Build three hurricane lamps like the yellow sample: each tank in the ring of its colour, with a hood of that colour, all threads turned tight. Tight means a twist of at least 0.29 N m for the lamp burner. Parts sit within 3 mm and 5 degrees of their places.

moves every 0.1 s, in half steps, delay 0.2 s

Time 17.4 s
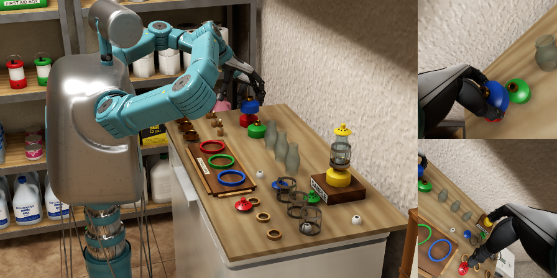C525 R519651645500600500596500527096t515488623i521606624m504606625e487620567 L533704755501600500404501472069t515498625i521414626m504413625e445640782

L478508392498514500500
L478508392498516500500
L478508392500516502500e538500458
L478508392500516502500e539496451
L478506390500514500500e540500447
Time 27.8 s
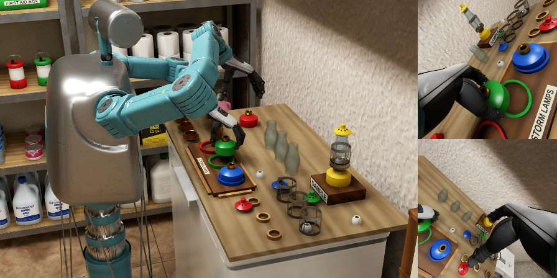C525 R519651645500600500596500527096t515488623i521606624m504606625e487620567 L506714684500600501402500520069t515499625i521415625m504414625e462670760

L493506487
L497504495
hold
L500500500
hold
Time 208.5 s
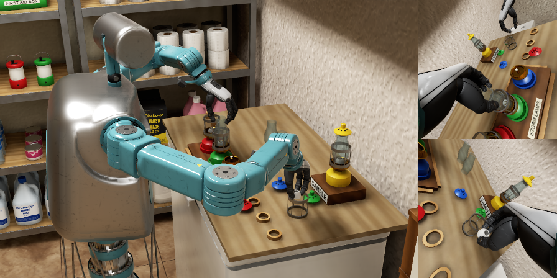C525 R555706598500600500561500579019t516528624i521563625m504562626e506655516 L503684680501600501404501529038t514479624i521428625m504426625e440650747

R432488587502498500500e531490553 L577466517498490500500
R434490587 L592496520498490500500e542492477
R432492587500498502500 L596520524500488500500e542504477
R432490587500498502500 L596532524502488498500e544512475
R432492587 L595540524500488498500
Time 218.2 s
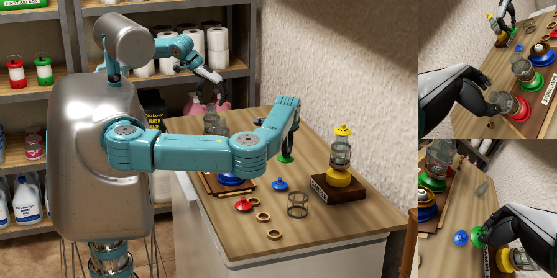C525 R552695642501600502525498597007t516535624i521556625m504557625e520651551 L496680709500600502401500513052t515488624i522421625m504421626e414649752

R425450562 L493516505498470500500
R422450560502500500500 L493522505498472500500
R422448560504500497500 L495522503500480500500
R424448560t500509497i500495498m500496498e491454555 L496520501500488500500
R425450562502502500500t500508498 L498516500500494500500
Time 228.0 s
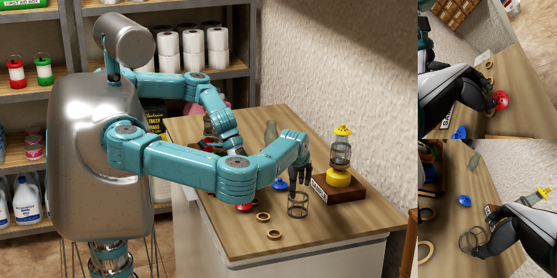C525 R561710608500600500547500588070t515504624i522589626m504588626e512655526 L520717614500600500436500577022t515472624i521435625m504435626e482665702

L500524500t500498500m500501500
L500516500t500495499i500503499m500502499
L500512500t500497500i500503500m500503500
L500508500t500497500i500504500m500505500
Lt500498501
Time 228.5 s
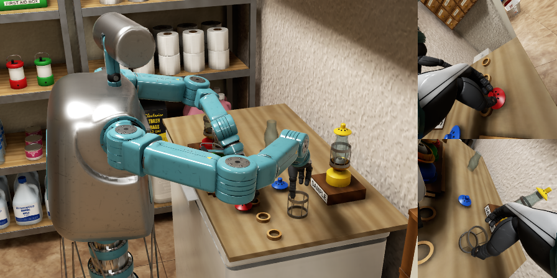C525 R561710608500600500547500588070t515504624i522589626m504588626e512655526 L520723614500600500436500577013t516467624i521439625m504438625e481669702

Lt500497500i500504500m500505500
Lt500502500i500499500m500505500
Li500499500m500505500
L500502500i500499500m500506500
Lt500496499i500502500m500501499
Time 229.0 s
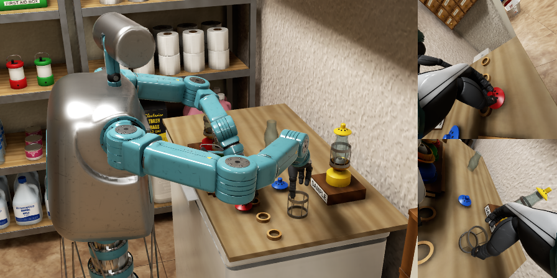C525 R561710608500600500547500588070t515504624i522589626m504588626e512655526 L520723614500600500436500577011t516469625i521440625m504444626e481669702

Lt500491498i500505499m500502498
Lt500488497i500507498m500502498
L498488502t500488497m500504498
L499462504500498500500i499505498
L489434516500496498500t501492498
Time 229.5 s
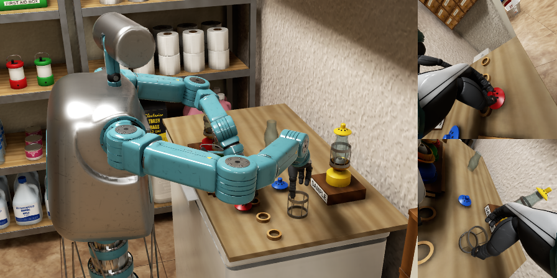C525 R561710608500600500547500588070t515504624i522589626m504588626e512655526 L520723614500600500436500577008t516466624i521443625m504444625e481669702

L471420538500492498500t500494499i499504499
L456420558498490500500e480452563
L451426569498488500500t500493498
L447432574500486500500t501491497i500506498
L444434576500486500500
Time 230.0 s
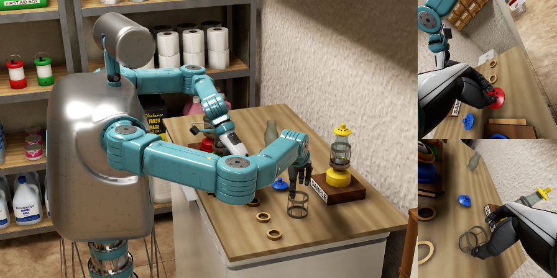C525 R561710608500600500547500588070t515504624i522589626m504588626e512655526 L512704625501600499430502572007t515466625i521442625m503445625e478658715

L444436578500486498500t501491497
L449438580500486498500
L453438583500486500500
L458436584500486500500e423458564
L464436587500484500500e414458562
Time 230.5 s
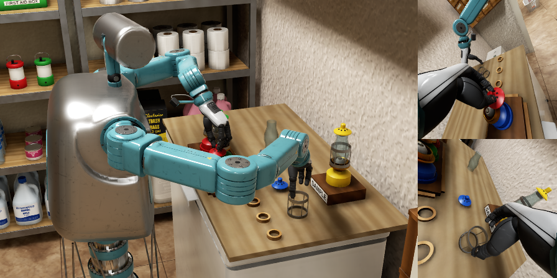C525 R561710608500600500547500588070t515504624i522589626m504588626e512655526 L500689643504600498423504563006t516465624i521443625m503445625e467651730

L473436589500484500500
L482436593500484500500
L488436594502486500500
L496436595502486500500
L503436595500486498500
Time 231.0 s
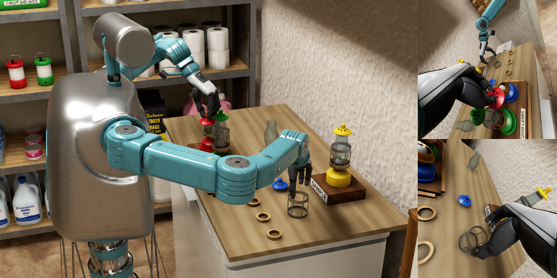C525 R561710608500600500547500588070t515504624i522589626m504588626e512655526 L492672667505600498415505552006t516465624i521443625m503445625e444643745

L509440596500484498500
L512444600500484498500
L514460601500484498500
L514486603502484498500
L514522589502486500500
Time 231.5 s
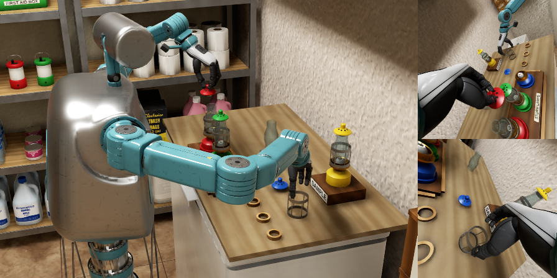C525 R561710608500600500547500588070t515504624i522589626m504588626e512655526 L493657692507600499409507540006t516465624i521443625m503445625e425642751

L508558562502490500500
L505568534
L503554514t500493498
L501532504t500494498i499505498m501503499
L500518500i499504498
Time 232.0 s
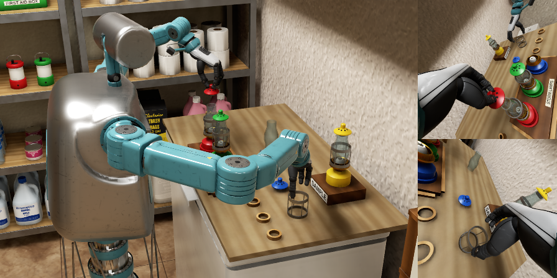C525 R561710608500600500547500588070t515504624i522589626m504588626e512655526 L496667709508600500406508532007t516465624i521443625m503445625e412648752

L500508500
hold
hold
hold
hold
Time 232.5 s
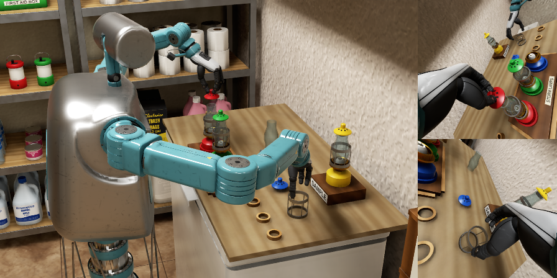C525 R561710608500600500547500588070t515504624i522589626m504588626e512655526 L496670709508600500406508532007t516466624i521443625m504445625e411648752

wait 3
R500512500t500503500i499497500m501498500 L500512498502500502500
R500524500t500505500i499499500 L497524496
R500530500t500502500i500500499 L498530498502500502500
R500524500t500504500i500497500m500497500 L498528500
R500518500t500504500m500495500 L500520500
R500512500i500495500m500495499 L500512500
R500506500t499499500i500496500m500494500 L500508500
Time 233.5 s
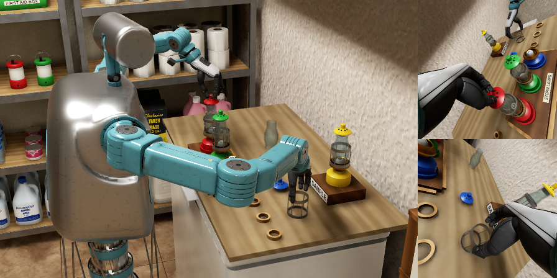C525 R561715608500600500547500588065t516507624i521588625m504586626e512657527 L495675709507600502405506532007t516466624i521443625m504445625e410649752

R500504500i500496500m500495500
Ri500495500m499500500 L500502500
R502502500i500495500
Ri500495500m500501500
Rt500506500i500498500m500497500
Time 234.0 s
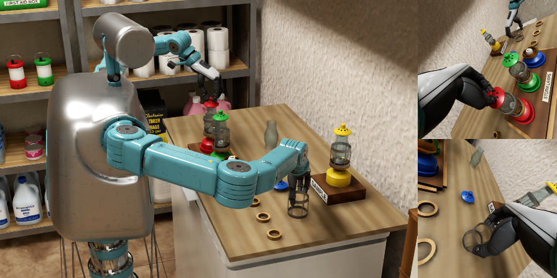C525 R561717609500600500547500588058t515508625i521581626m504581626e512658527 L495677709507600502405506532007t516466624i521443625m504445625e409649752

Rt501513499i500495499m500495499
R498486502t501520498i500491498m500493498 Lt500497499i500502499m500501499
R493460505i500490499 L500498500t501500500i500501500m500501500
R481436518t501518498i499487498m501492499 Lt500501500i500499500m500499500
R460426536 Lt500502500i500498500m500498500
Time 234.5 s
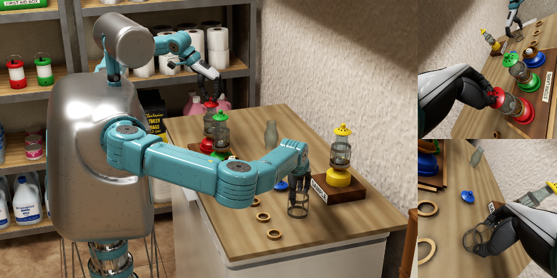C525 R560715609500600500547500588055t515510624i521579625m504580625e512657527 L495677709507600502405506532008t516466624i521442625m504445625e409649752

R443428554e509460516 Lt500502500i500497500m500497500
R433438562e511462522 Lt500503500i500497500m500497500
R426450568e515470534 L500486500t499508500i500491500m500488500
R422456571500498502500e516472542 L502462500t499507500e512488500
R423460573 L523454502500498500500t499502500i500496500m500494500e535484499
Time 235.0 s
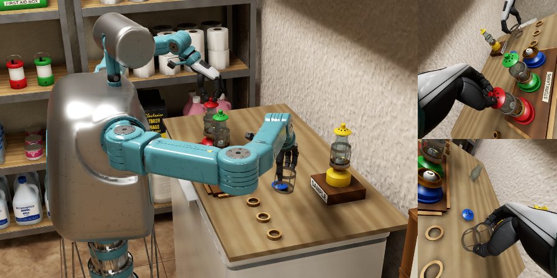C525 R548698621500600500547500588054t515510624i521578625m504579625e514648531 L495677709507600502405506532015t516470624i521439625m504441626e410649752

R423462573500498500500 L559460509500496502500t500505500i500494501m500494500
R421468573500498500500 L586488511499496504500t500508500i500491501m500491500
R423470574 L596516513499496504500
R425476572 L596536513498496502500i500495500
R426488568500498500500e507478574 L595546514500496502500
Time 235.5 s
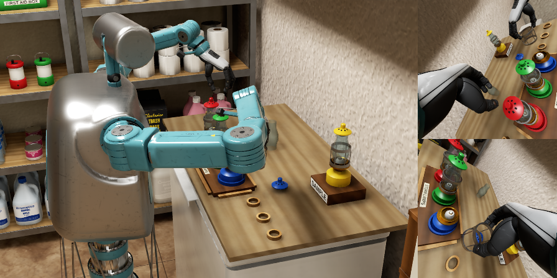C525 R527688639500600500546500589054t515510624i521578625m504579625e519641547 L508669711505600501405504530038t515479624i521426626m504427626e426647751

R440502555 L595552514500496502500
R464512534 L595556514500494502500t500501500
R483516516502498502500 L590558513e564516473
R495514505 L588560511498496500500e561514469
R498508500 L580562513498496500500
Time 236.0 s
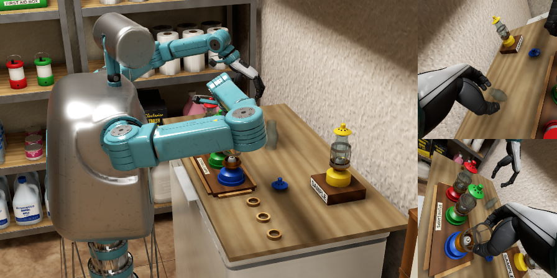C525 R513687653500600499545501589054t515510624i521578625m504579625e520639560 L530680714502600501404501527044t515483624i521423626m504423626e442650746

L567564511500496500500
L548556507
L527540505502498500500
R500500500 L511526504
L502516502
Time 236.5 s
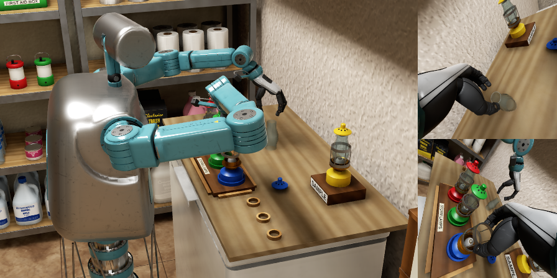C525 R512689653500600500544500590054t515510624i521578625m504579625e520640560 L549695716500600500403500524045t515483624i521423626m504423626e456655738

L502508500
hold
hold
hold
R498500500496502493500
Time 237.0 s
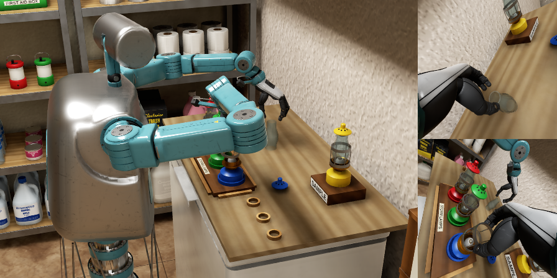C525 R512689653500600500544500590054t515510624i521578625m504579625e520640560 L551699717500600500403500523045t515483624i521423626m504423626e457657737

R496500501495502487500
R494498501495500487500
R496498499496500491500
R498500498497500495500
R500502500497500496500
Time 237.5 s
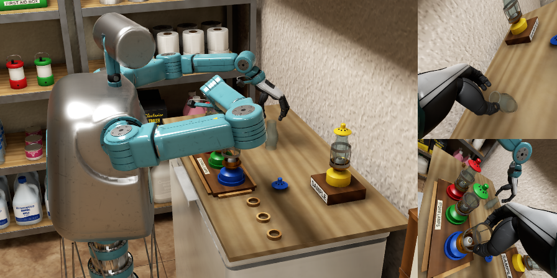C525 R511689653507600497545499589054t515510624i521578625m504579625e519638562 L551699717500600500403500523045t515483624i521423626m504423626e457657737

hold
R500500500
hold
hold
R500512500 L500514500t500498500i500502500m500501500
R500524502 L500524502t501493499i500506499m500503499
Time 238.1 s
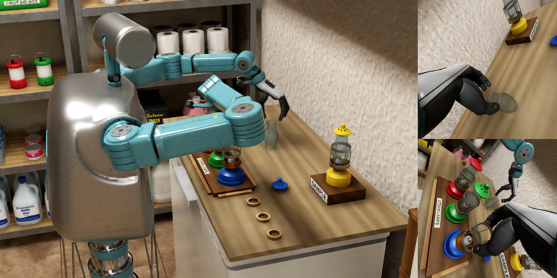C525 R511689653510599496545499589054t515510624i521578625m504579625e519638563 L551699717500600500403500523045t515483624i521423626m504423626e457657737

R500530502 L500528502t500498500i500502500m500501500
R500526500 L500524500t500494499i500505499m500503499
R500518500 L500518500t500498500i500504500m500504500
R500514500 L500512500t500502500i500505500m500505500
R500508500 L500508500i500504501m500504501
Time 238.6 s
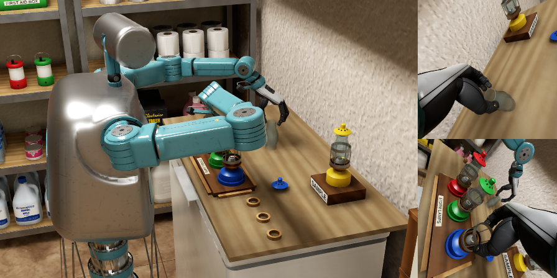C525 R511695653510599496545499589054t515510624i521578625m504579625e520641564 L551705717500600500403500523036t515478624i521428625m504426625e457659737

R500504500 L500506500i500504500m500504500
Li500506500m500505500
Li500507500m500505500
R500500500 Li500501500m500505500
Lm500505500
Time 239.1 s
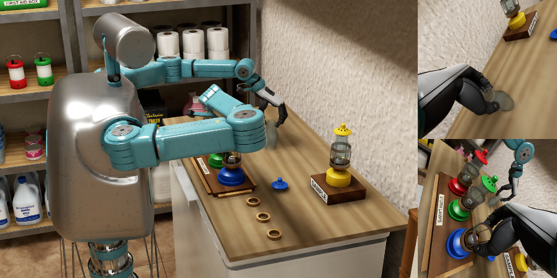C525 R511696653510599496545499589054t515510624i521578625m504579625e520642564 L551706717500600500403500523032t515482624i521436626m504434625e457660737

Lm500505500
Rt500511499i500493499m500496499 Lt500493500i500507499m500501499
R500498500t500502500i500499500m500499500 Lt500487498i500510497m500502498
Rt500499500i500501500m500501500 L497492496t500489498i500508498
Rt500499500i500502500m500502500 L492468489500502500500t501490499
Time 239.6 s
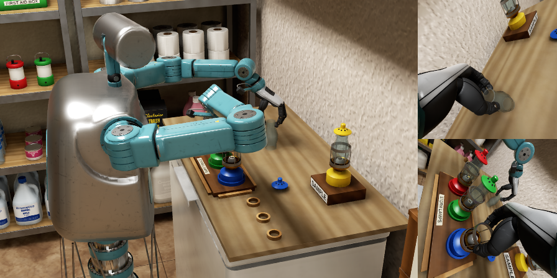C525 R511696653510599496545499589055t515509624i521578625m504579625e520642564 L551706717500600500403500523030t515482624i521437626m504436626e457660737

Rt500499500i500502500m500502500 L485442474500504500500t501491499
Rt500498500i500503500m500503500 L472426451500508500500
R500490500t500493500i500509500m500508500 L460424431500510500500e488460511
R504470499t500491500i500511500m500511500 L454430422500512502500t501489498i499507498m500503499e489462508
R522458496502500502500t500507500i500493500m500493500 L451436416500514502500t502488498i499508498
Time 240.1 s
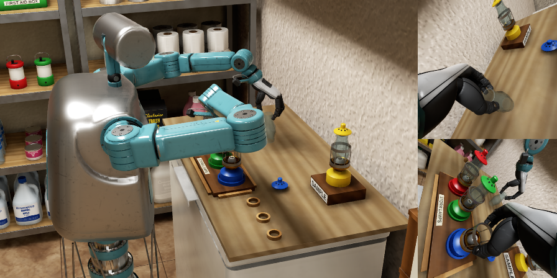C525 R511695653509599496545499589064t515505624i521584625m504584626e520642564 L545692708501600500404501528029t515481624i522438625m504436625e455654739

R556470487503504504500t500513500m500488500e498488470 L450440414498514502500
R586488483503506505500t500513500e499498464 L450440412500514502500
R598510480502506508500t500511500i500491500m500490500 L450442412500514502500t501489498
R598526478502506508500t500510500i500488500m500488500 L450442412500514502500
R596538479503506505500t500510500i500489500m500494500 L450444412498514502500
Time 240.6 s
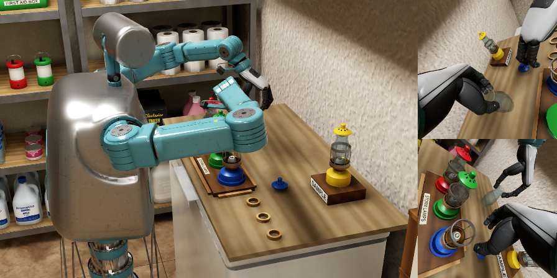C525 R527690650505600497548500588046t515515624i521576625m504576626e520640557 L532676685500600501408499540029t515481624i521438626m504436625e456646739

R588550482503506504500t500510500i500494500m500494499 L450444412500514502500
R575566485503506504500t500501499 L447448411500514502500
R559576488503504504500t500499500i500499500m500498500 L447460411500514500500
R539578490502504502500t500503500m500498500e500540502 L450482412500512500500
R522568496t500504500i500497499m500499500e501530504 L457502427500510500500
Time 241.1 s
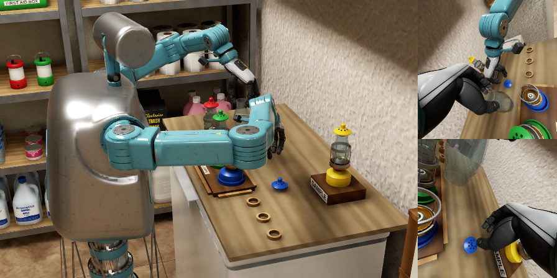C525 R546703647501600499552500586027t515525624i521566626m504567625e520649555 L520664664499600502413498550029t515481624i521438626m504436625e461639734

R510548498t500501500i500499500 L473520456500508502500e514500487
R504530499500500500500t500501500 L488526482e504502497
R500514502t500504499i500498499m500498499 L497520495e500508502
R498508500t500501500i500501500m500499500 L500512498498500500500e500510502
Rt500501500m500501500 Le498502502
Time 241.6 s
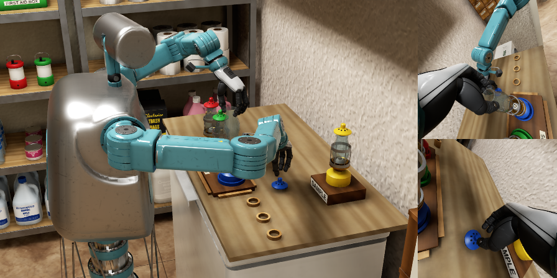C525 R551716646500600500552500585024t515526624i521564625m504565625e520656555 L512666651499600502417498555029t515481624i521438626m504436625e465637729

R500502500m500501501
hold
hold
hold
hold
R500512500m500499499 L502512502498500502500
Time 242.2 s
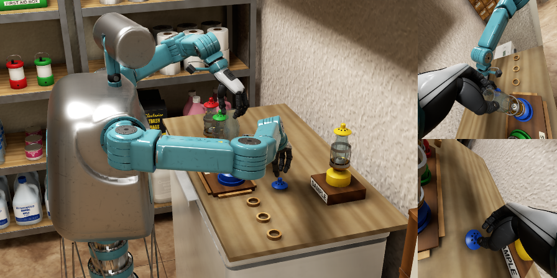C525 R551716646500600500553500585022t515528624i521565625m504565626e520657555 L512667651499600502417498555029t515481624i521438626m504436625e465637729

R500524500t500504499i500497499m500498499 L502526502496500503500
R500528500t500502500i500498500m500498500 L500542500496500503500
R500524500t500502500i500499500m500499500 L500552500
R500518500t500504499i500498499m500499499 L500552498
R500514500t500500501i500499500m500498500 L500546500
